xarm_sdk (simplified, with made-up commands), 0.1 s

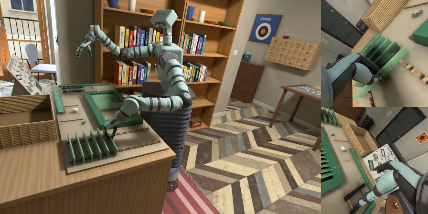R 613 -25 300, 0 0 -100, 70 72 0, 81, tips 13 -10 103, 18 89 104, 3 90 105. L 349 616 49, 0 0 -100, -92 -40 0, 3, tips 12 -30 105, 20 -46 105, 5 -45 105. Base. Camera 261 1429 600, -15 -90 -40, -99 11 13
right.set_servo_cartesian([613.1, -24.5, 300.4, -179.8, 0.0, 135.9])
right.set_gripper_position(850)
right.move_thumb(12.7, -10.4, 103.3)
right.move_index(17.8, 89.1, 104.2)
right.move_middle(3.4, 89.7, 105.3)
left.set_servo_cartesian([349.5, 616.1, 49.3, 179.9, 0.2, -66.3])
left.set_gripper_position(31)
left.move_thumb(12.5, -30.0, 104.5)
left.move_index(20.0, -45.6, 105.3)
left.move_middle(5.3, -45.4, 105.0)
base.move(0.0, 0.0, 0.0)

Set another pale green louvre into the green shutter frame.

right.set_servo_cartesian([612.9, -24.6, 300.6, -179.8, 0.0, 135.9])
right.move_thumb(12.6, -10.3, 103.3)
right.move_index(17.8, 89.0, 104.3)
right.move_middle(3.4, 89.6, 105.3)
left.set_servo_cartesian([349.4, 616.1, 49.3, 179.9, 0.2, -66.3])
left.set_gripper_position(0)
left.move_thumb(14.4, -43.8, 98.8)
left.move_index(18.7, -41.0, 102.8)
left.move_middle(5.3, -38.4, 101.9)
base.move(0.1, 0.2, 0.0)
